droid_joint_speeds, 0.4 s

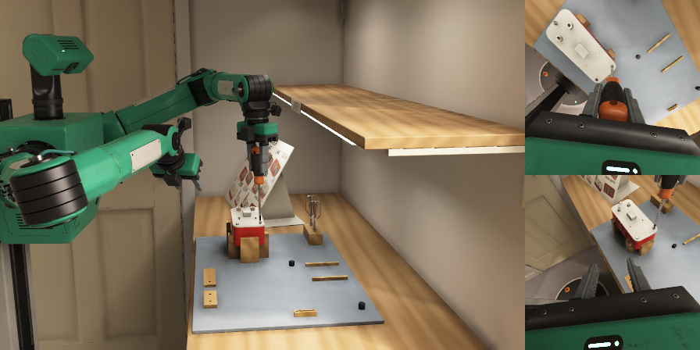R joints 106 64 -92 138 -76 43 1, 419 -96 252, 20 74 -64, 96 -27 -1, 46. L joints 114 19 -98 87 -69 91 -69, 591 24 270, 3 1 -100, 69 -73 1, 32. Torso joints 608. Base. Camera 595 -1499 577, 0 98 -21, 100 -1 -1

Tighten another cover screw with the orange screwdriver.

[0.00, 0.00, 0.00, 0.00, 0.00, 0.00, 0.00, 0.58, 0.00, 0.01, -0.03, 0.02, -0.01, -0.04, 0.52, 0.79, 0.000, 0.000, 0.000, 0.000]
